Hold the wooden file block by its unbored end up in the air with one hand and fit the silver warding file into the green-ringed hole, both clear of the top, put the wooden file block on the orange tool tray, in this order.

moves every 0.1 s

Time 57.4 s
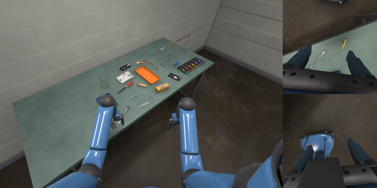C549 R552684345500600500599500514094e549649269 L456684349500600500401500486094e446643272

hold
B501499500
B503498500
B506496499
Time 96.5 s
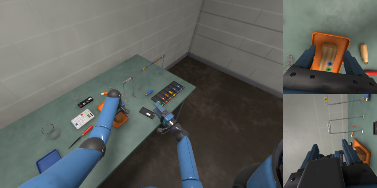C549 R519665372442493581501600509064e548651246 L459696372500600501429500430073e449630293

L513465487
L511473488
L508481492
L504491496
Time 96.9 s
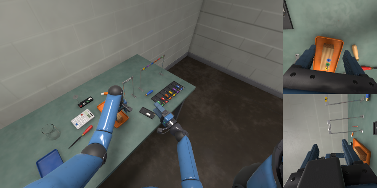C549 R519665372442493581501600510064e548651247 L463684368500600501429500430073e450634289

hold
L500500500500500500500
hold
hold
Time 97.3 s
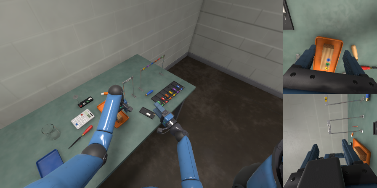C549 R519665372442493581501600509064e548651246 L464684367500600501429500430073e451634288

hold
hold
hold
hold
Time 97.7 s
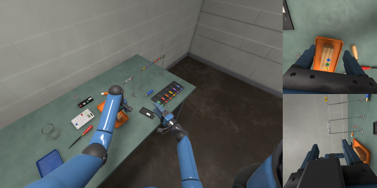C549 R519665372442493581501600509064e548651247 L464684367500600501429500430073e451634289

hold
hold
hold
hold
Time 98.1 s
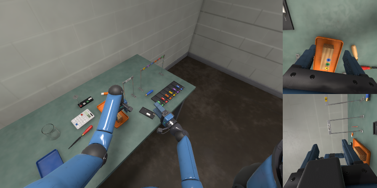C549 R519665372442493581501600509064e548651246 L464684367500600501429500430073e451634289

done
